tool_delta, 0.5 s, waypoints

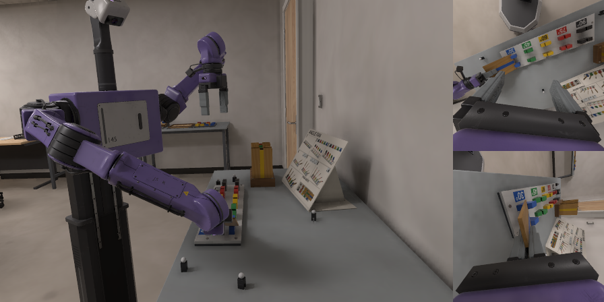R -41 366 846, 6 50 86, 4 -86 50, 9. L -43 64 1071, 0 100 0, 58 0 82, 94. Base. Camera 472, -1 19 98, 100 5 0

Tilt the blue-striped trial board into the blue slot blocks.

R501500516500500500492 L500500500 B500500500
